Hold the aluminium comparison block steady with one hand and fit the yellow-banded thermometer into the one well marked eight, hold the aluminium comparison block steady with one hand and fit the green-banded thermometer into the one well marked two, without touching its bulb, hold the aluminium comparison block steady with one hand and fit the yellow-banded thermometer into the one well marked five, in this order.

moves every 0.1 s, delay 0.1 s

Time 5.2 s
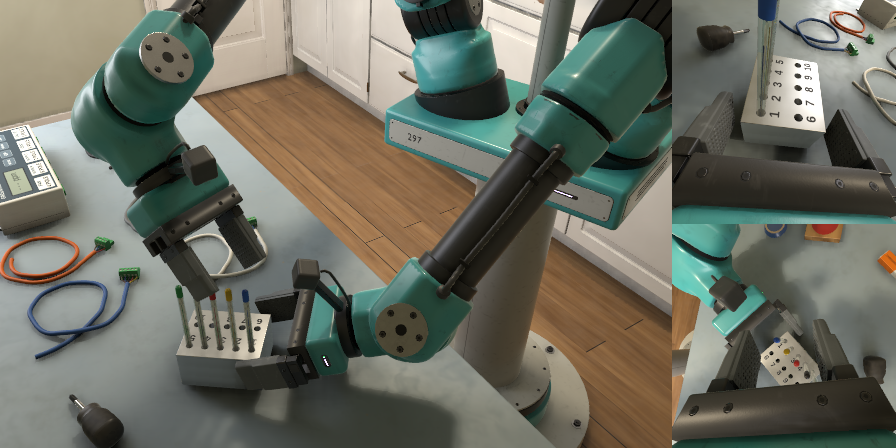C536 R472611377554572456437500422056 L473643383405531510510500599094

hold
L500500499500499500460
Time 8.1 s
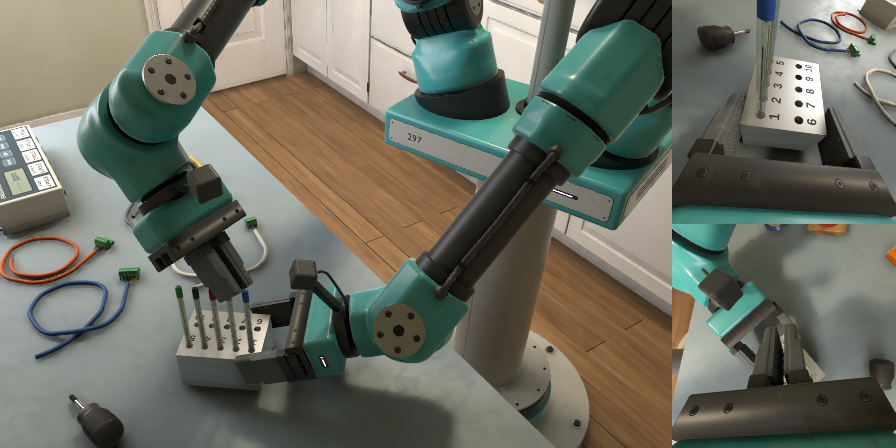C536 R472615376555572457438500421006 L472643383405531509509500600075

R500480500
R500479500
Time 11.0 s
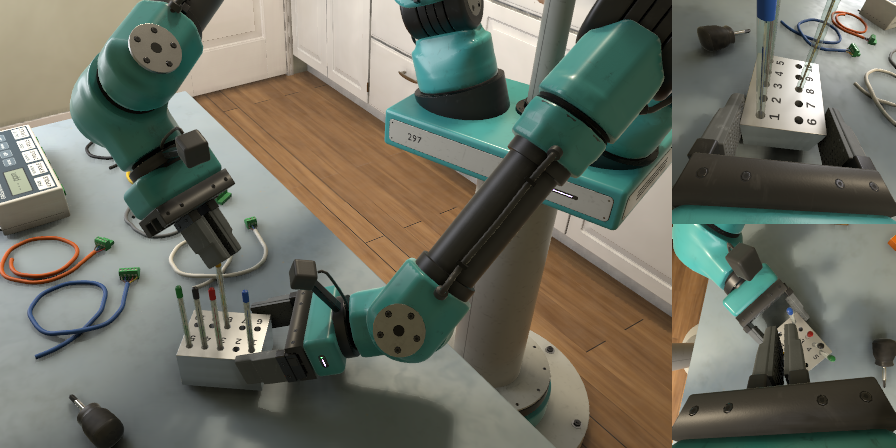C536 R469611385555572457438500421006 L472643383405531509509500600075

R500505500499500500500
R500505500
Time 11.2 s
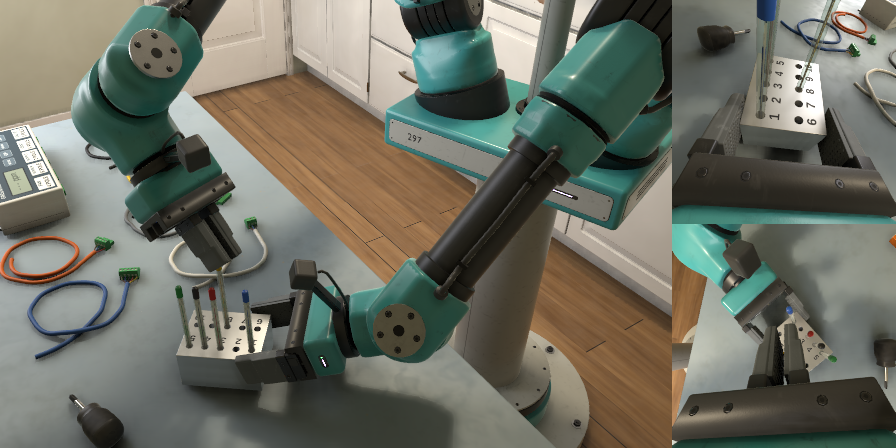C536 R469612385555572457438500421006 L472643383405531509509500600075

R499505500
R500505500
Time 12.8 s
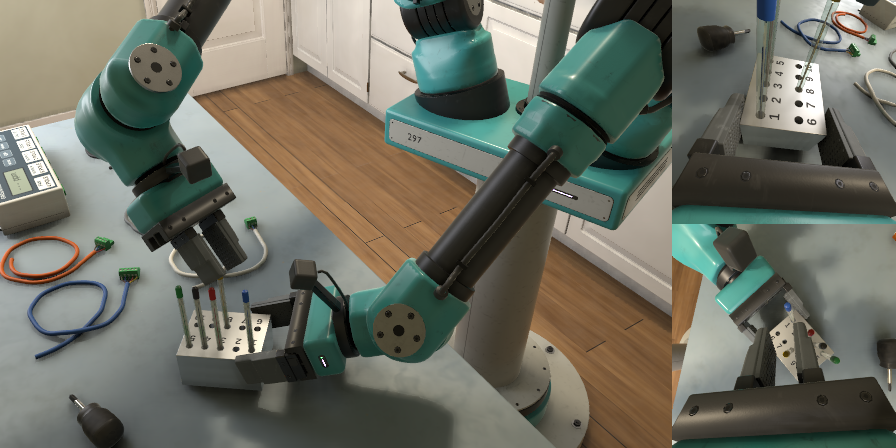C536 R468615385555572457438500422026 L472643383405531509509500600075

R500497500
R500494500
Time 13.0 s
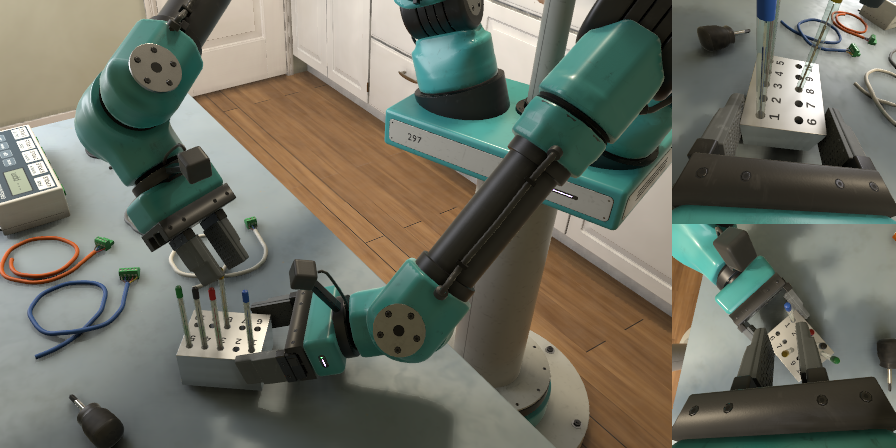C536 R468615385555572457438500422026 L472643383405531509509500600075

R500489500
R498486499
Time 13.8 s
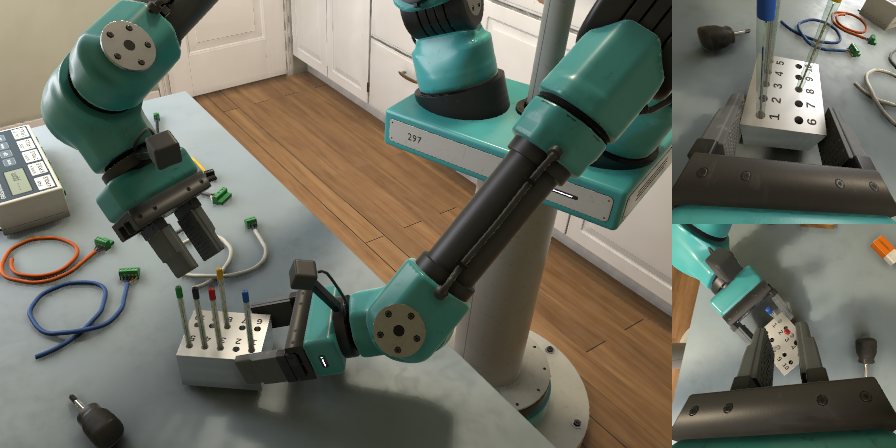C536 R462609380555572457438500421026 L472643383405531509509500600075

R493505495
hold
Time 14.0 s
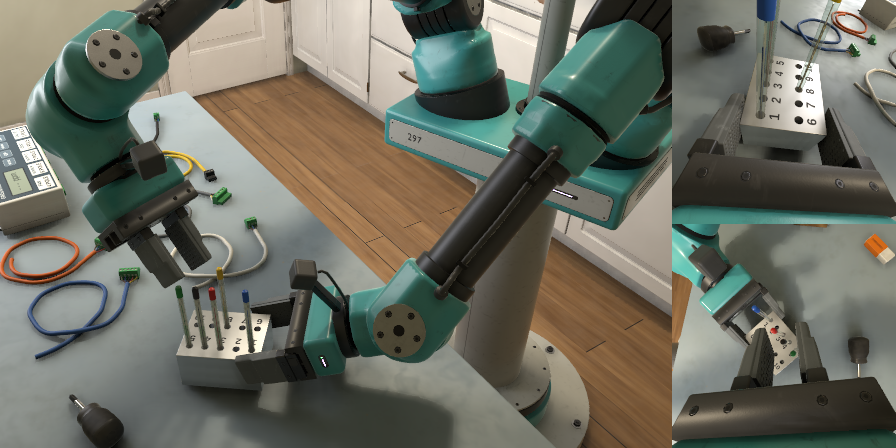C536 R460610378555572457438500421026 L472643383405531509509500600075

hold
R500501500
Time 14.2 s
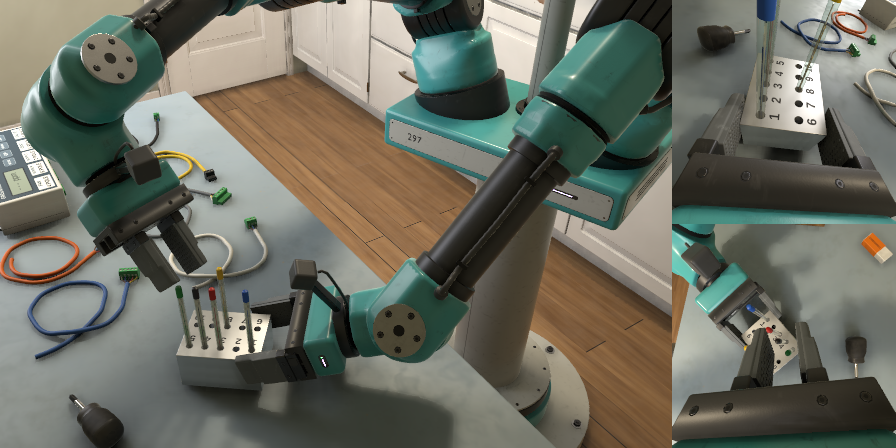C536 R459611378555572457438500421026 L472643383405531509509500600075

hold
hold
R500502500500500500493
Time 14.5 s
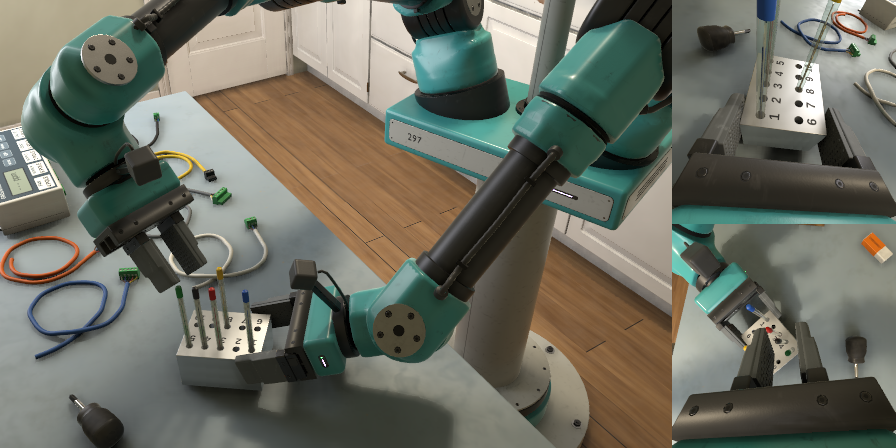C536 R459611378555572457438500421026 L472643383405531509509500600075

R500505500
R500508500
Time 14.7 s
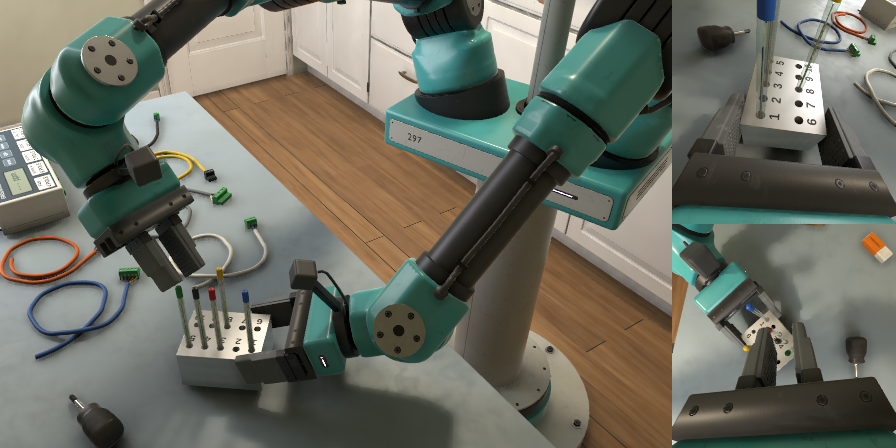C536 R459612378555572457438500421019 L472643383405531509509500600075

R500508500
R500507500
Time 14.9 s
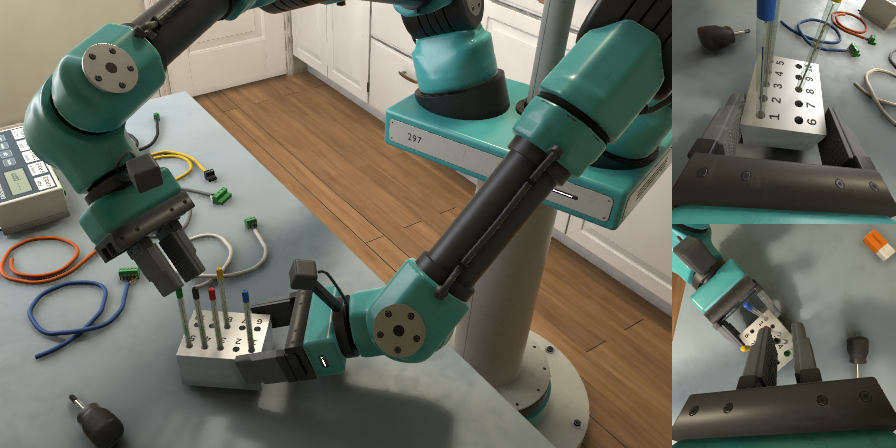C536 R459613378555572457438500421019 L472643383405531509509500600075

R500505500
R500503500
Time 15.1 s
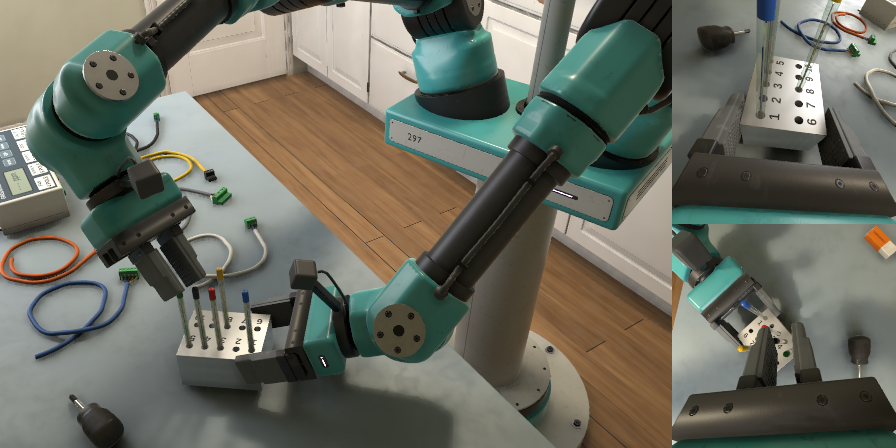C536 R459615378555572457438500421019 L472643383405531509509500600075

hold
hold
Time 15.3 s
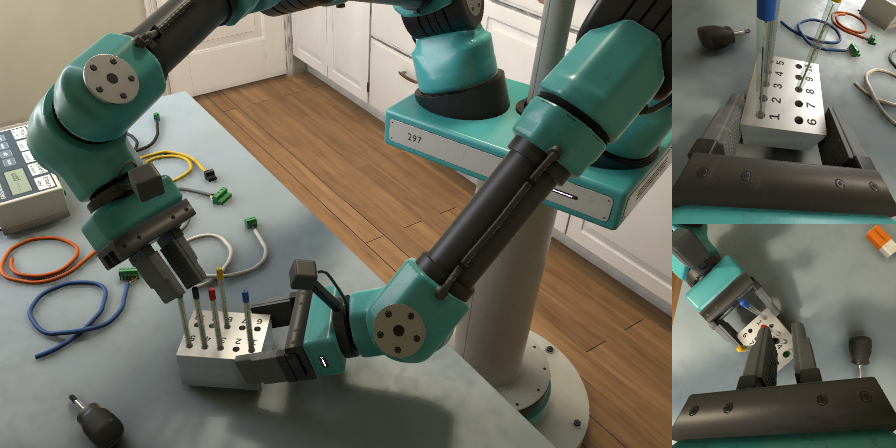C536 R459615378555572457438500421019 L472643383405531509509500600075

R500500500500500500481
hold
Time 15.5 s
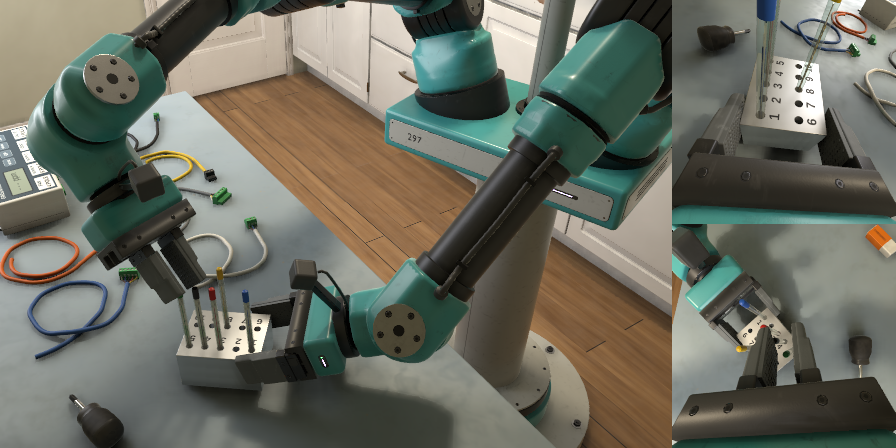C536 R459615378555572457438500421018 L472643383405531509509500600075

hold
hold
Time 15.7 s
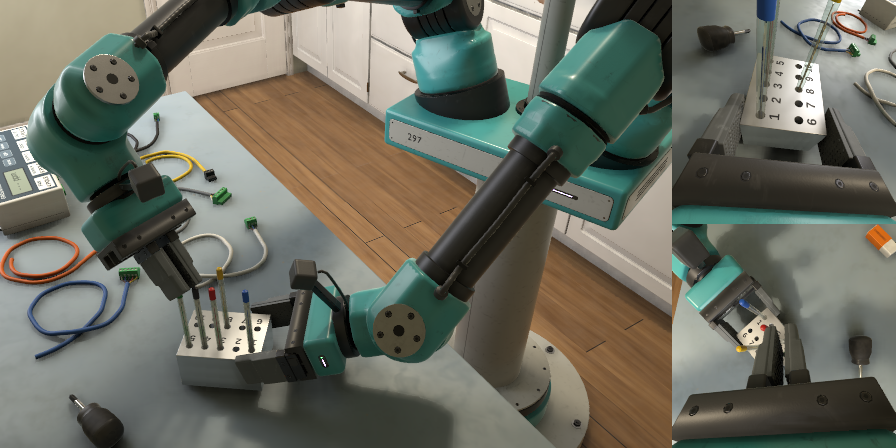C536 R459615378555572457438500421006 L472643383405531509509500600075

hold
hold
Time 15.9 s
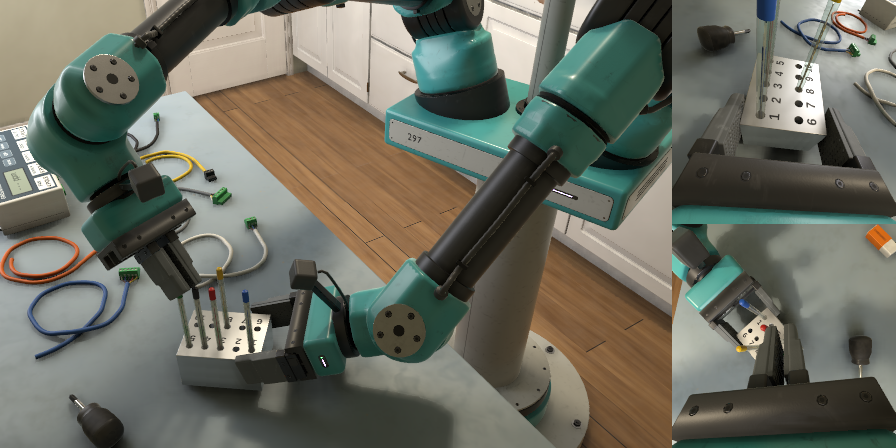C536 R459615378555572457438500421006 L472643383405531509509500600075

R500497500
R500493500
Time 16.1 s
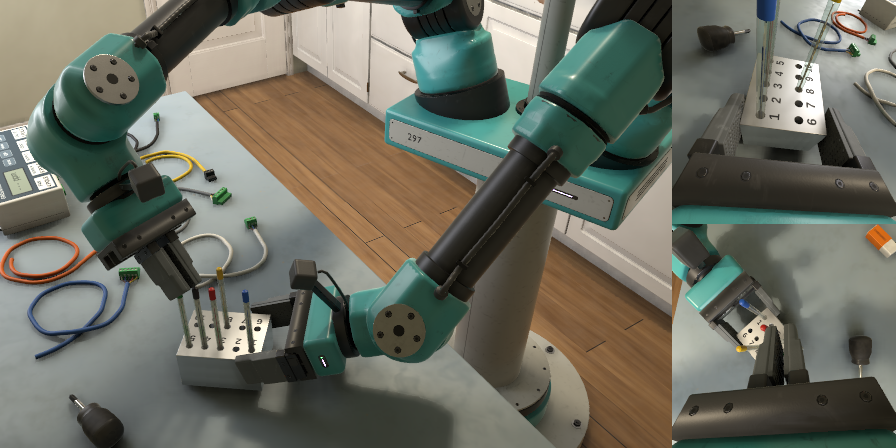C536 R459615378555572457438500421006 L472643383405531509509500600075

R500487500
R500483500
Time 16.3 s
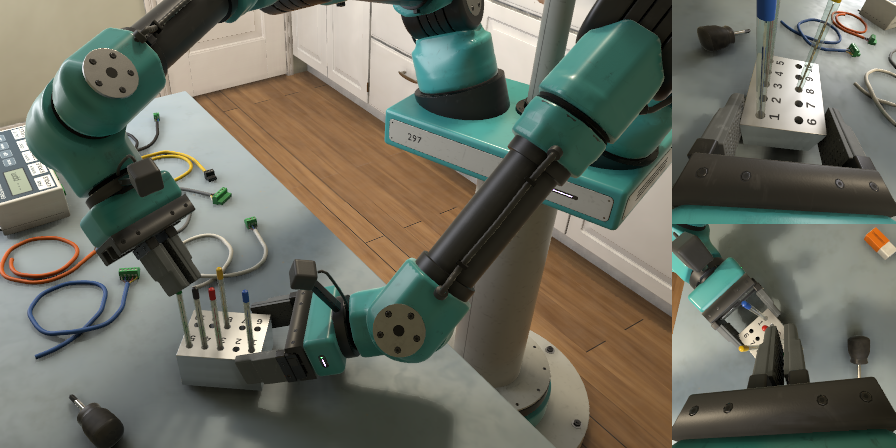C536 R459613378555572457438500421006 L472643383405531509509500600075

R500480500
R500480500
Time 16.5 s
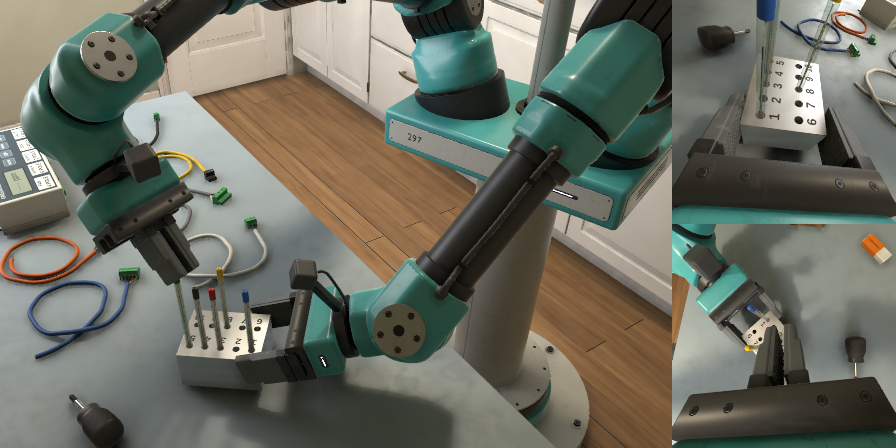C536 R459609378555572457438500421006 L472643383405531509509500600075

R500483502
R501488506
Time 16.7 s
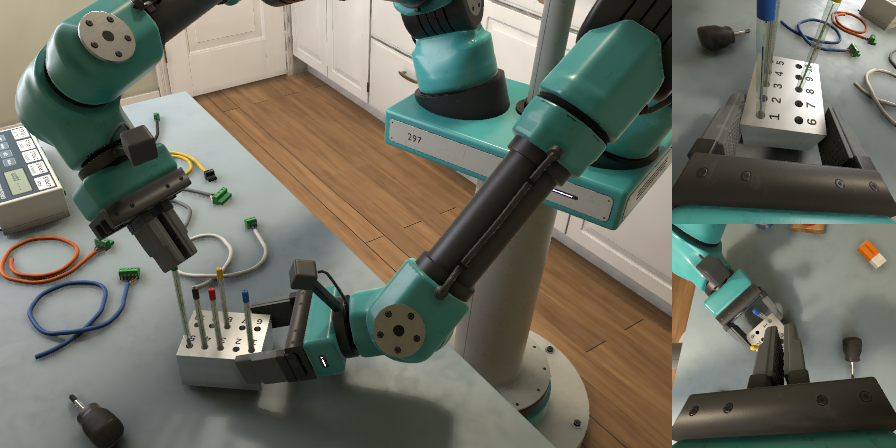C536 R459605378555572457438500421006 L472643383405531509509500600075

R506493508
R513496509
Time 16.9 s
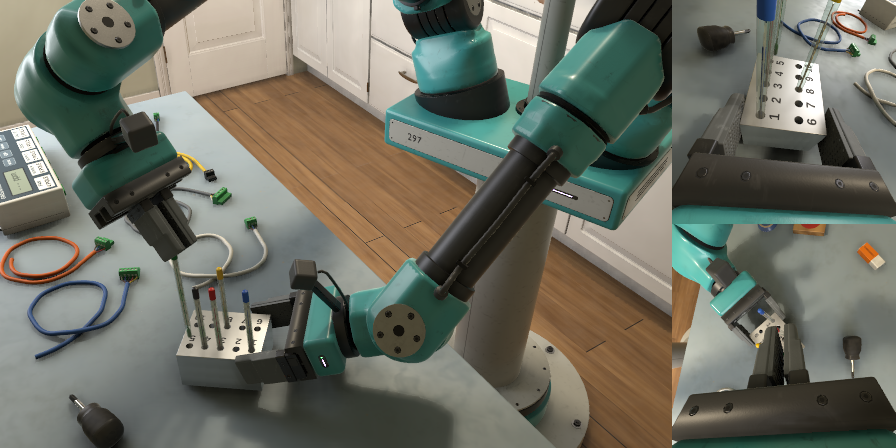C536 R459603379555572457438500422006 L472643383405531509509500600075

R519498507
R521499502
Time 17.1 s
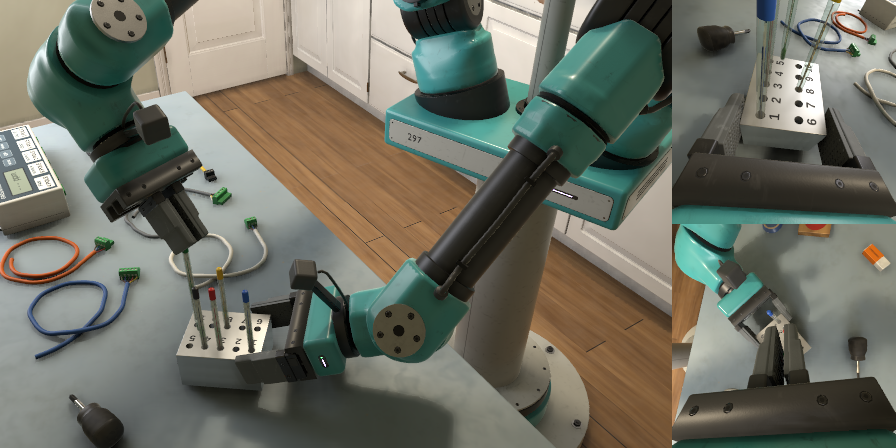C536 R463602381555572457438500422006 L472643383405531509509500600075

R521501497501500500500
R519502493
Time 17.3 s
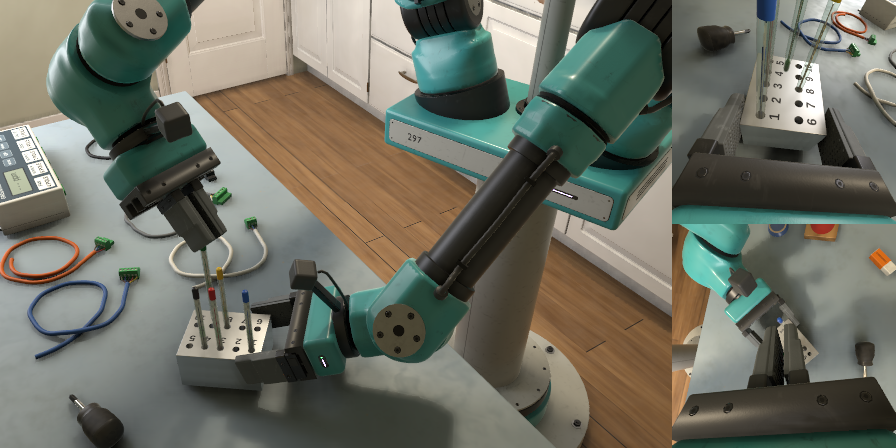C536 R467602381555572457438500422006 L472643383405531509509500600075

R514503490
R507505489
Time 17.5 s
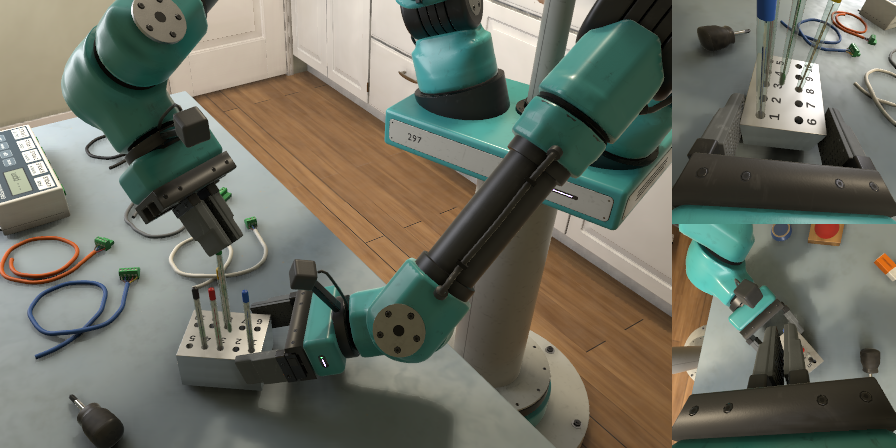C536 R471603379555572457438500422006 L472643383405531509509500600075

R502504491
hold
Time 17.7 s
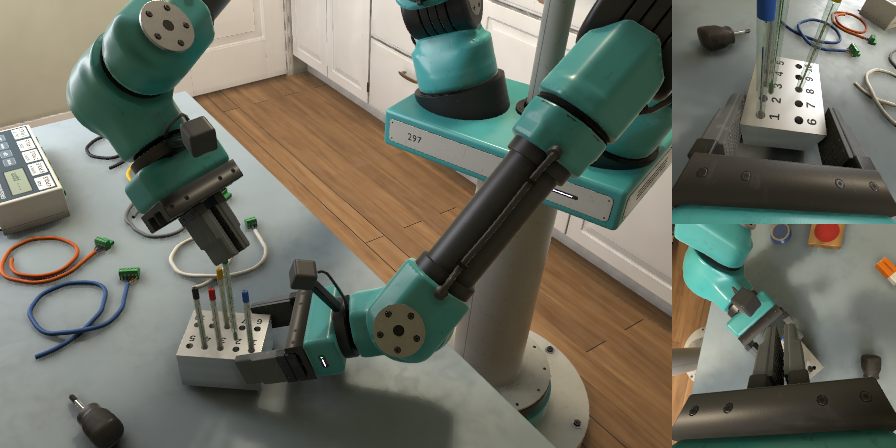C536 R472604377555572457438501422006 L472643383405531509509500600075

R500500499
hold
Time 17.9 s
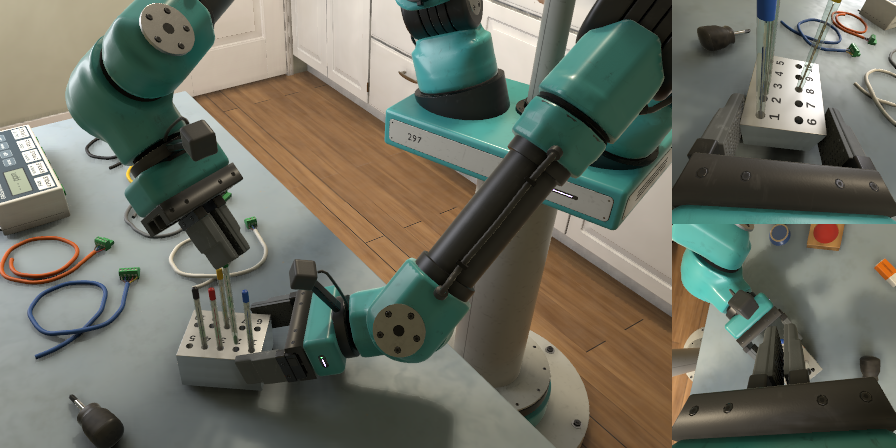C536 R472604377555572457438500422006 L472643383405531509509500600075

hold
R499502500
R499504500
R499505500
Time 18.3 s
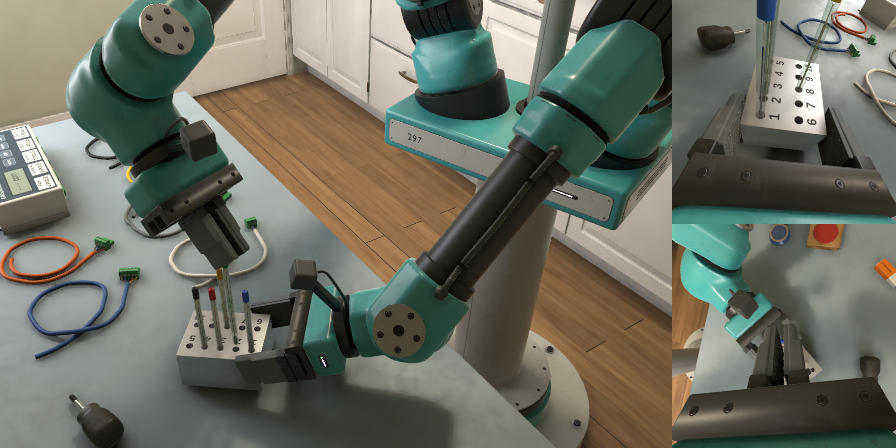C536 R472604377555572457438500422006 L472643383405531509509500600075

R500505500
R500506500
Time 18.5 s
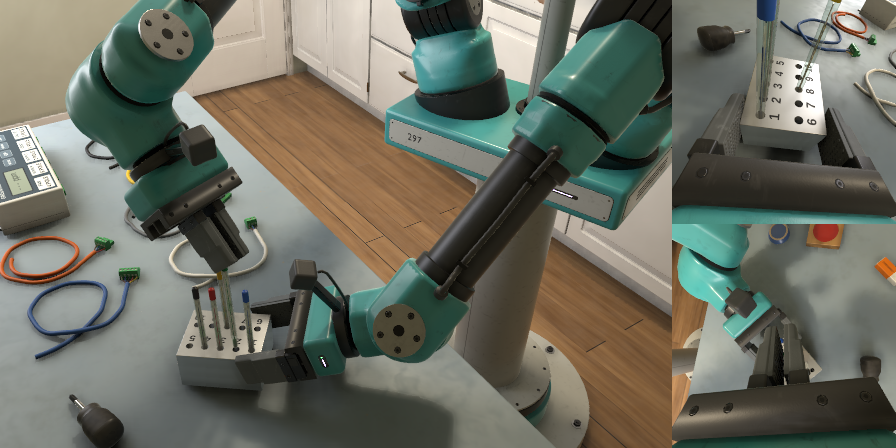C536 R472605377555572457438500422006 L472643383405531509509500600075

R500506500
R500505500
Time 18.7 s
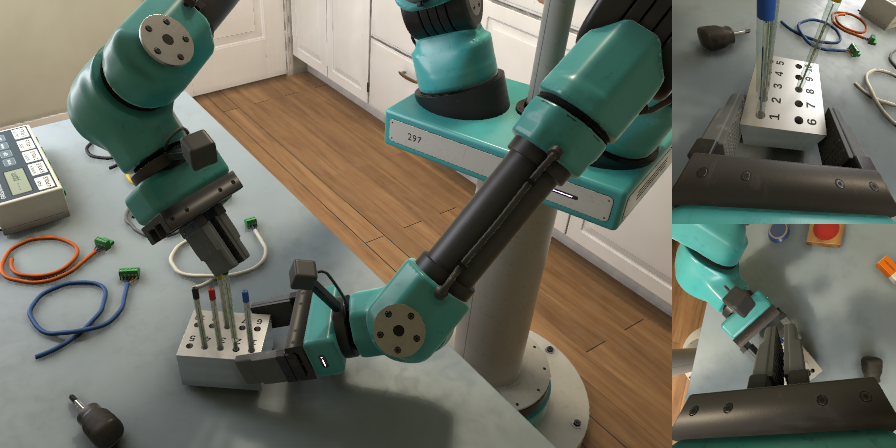C536 R472607376555572457438500422006 L472643383405531509509500600075

R500505500
R500505500
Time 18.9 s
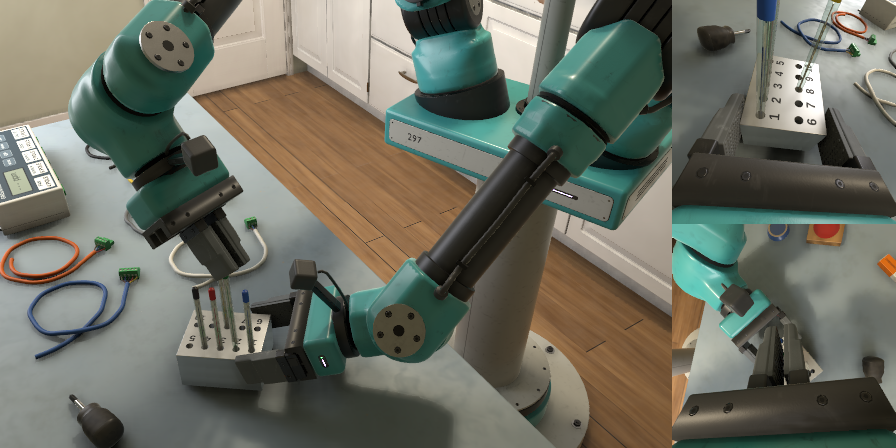C536 R472608376555572457438500422006 L472643383405531509509500600075

R500506500
R500506500
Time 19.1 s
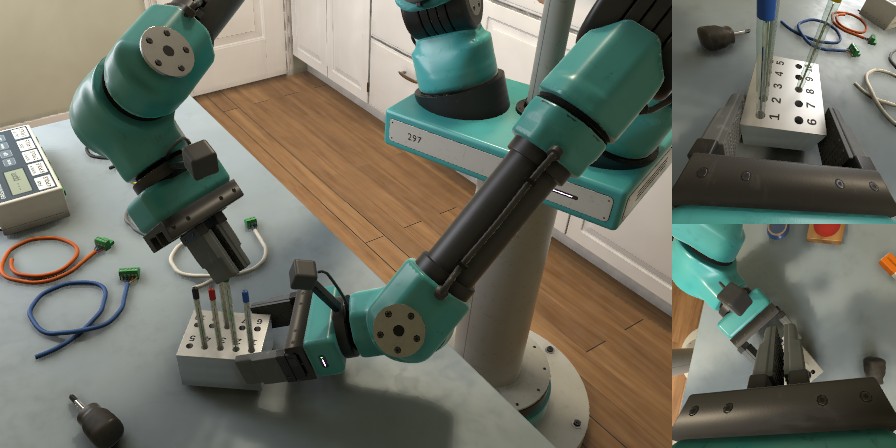C536 R472609376555572457438500422006 L472643383405531509509500600075

R500506500
R500505500
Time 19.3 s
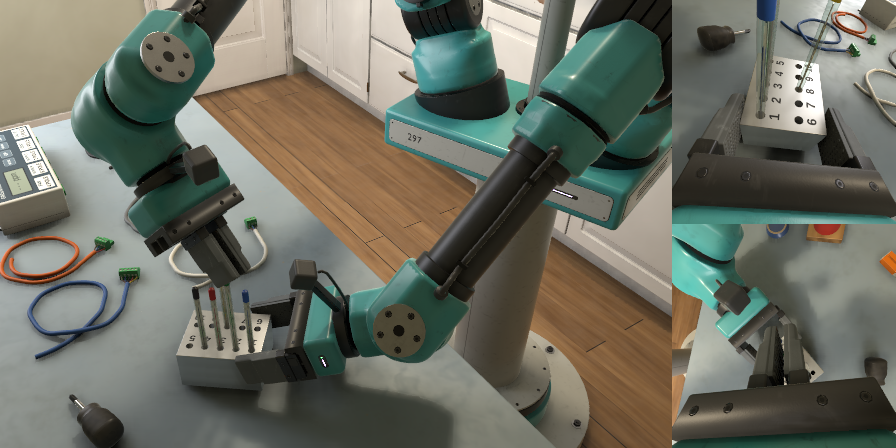C536 R472610376555572457438500422006 L472643383405531509509500600075

R500505500
R500506500
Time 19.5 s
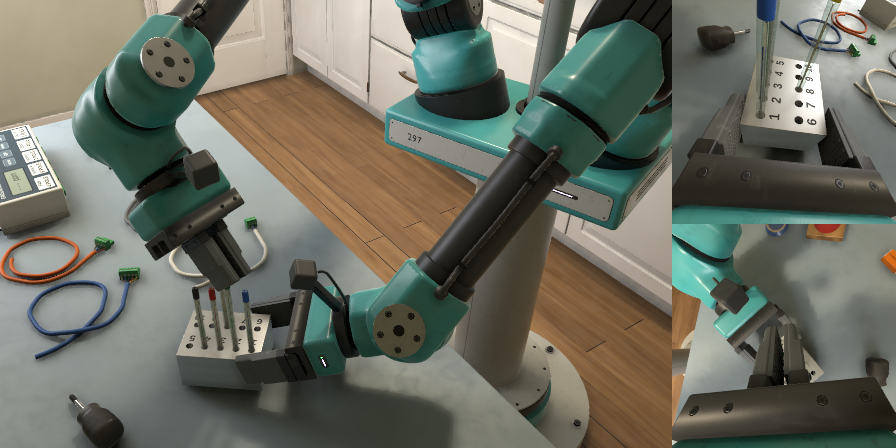C536 R472611376555572457438500422006 L472643383405531509509500600075

R500506500
R500506500
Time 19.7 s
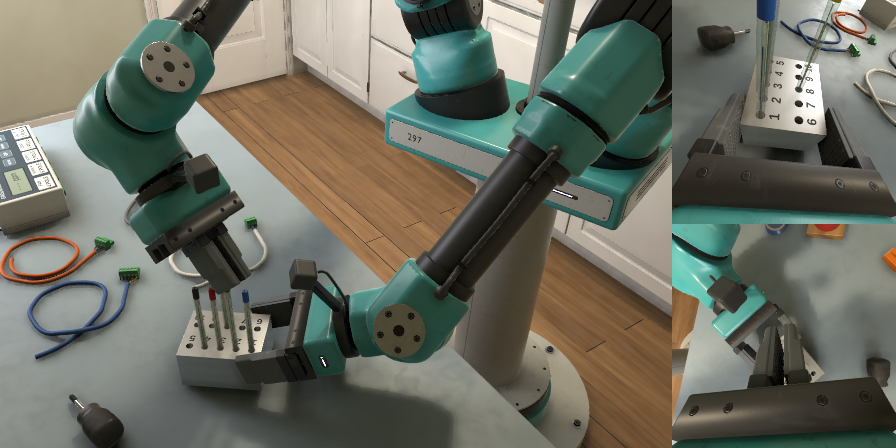C536 R472613376555572457438500422006 L472643383405531509509500600075

R500506500
R501506500
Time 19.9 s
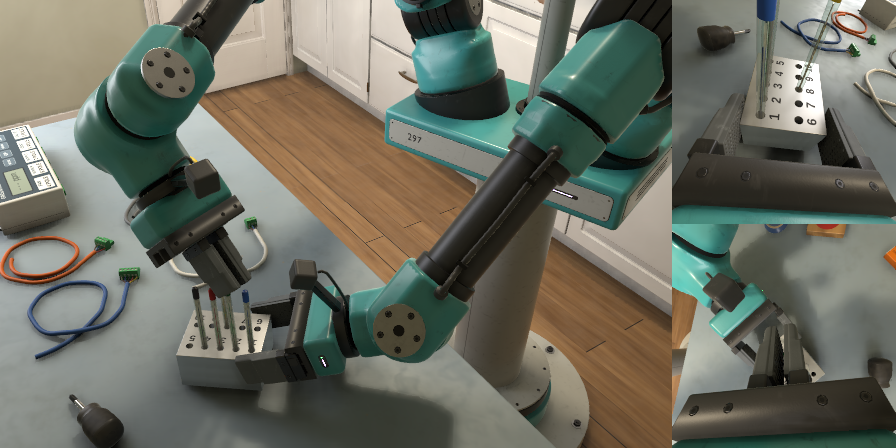C536 R472614376555572457438500422006 L472643383405531509509500600075

R500505500
R500505500
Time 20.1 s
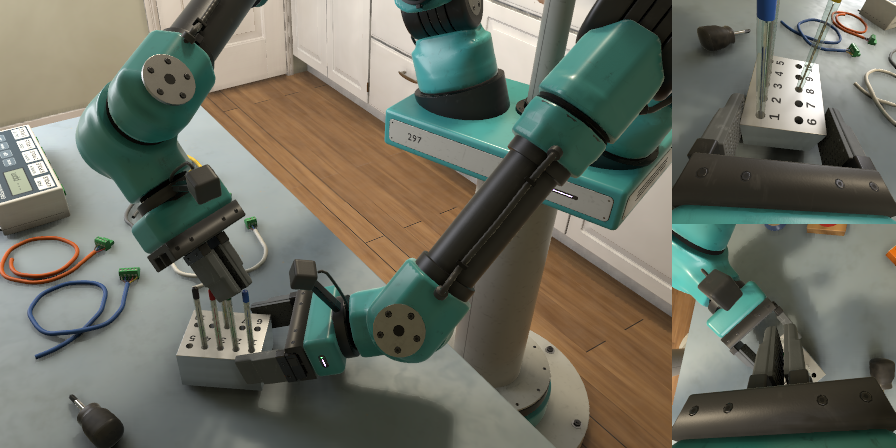C536 R472615376555572457438500422006 L472643383405531509509500600075

R500500500
hold
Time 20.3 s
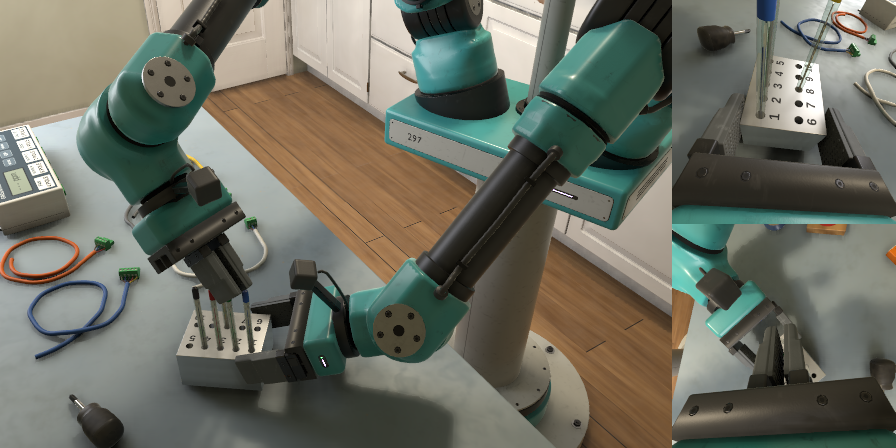C536 R472616376555572457438500422006 L472643383405531509509500600075

hold
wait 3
R500500500500500500520
